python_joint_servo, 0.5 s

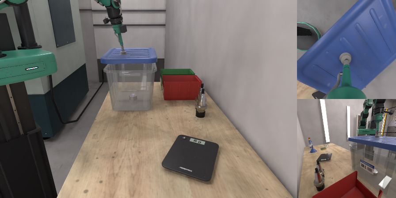R joints -95 52 -5 66 -1 54 88, 6 624 292, -1 21 -98, -13 97 21, 0. Torso joints 935. Camera 876 -79 489, -64 66 -39, 72 69 0
arm.servo_j([-1.659, 0.916, -0.084, 1.153, -0.009, 0.941, 1.537])
arm.gripper.move(0.000)
torso.move(0.935)

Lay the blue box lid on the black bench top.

arm.servo_j([-1.622, 0.738, -0.025, 1.380, 0.005, 0.813, 1.493])
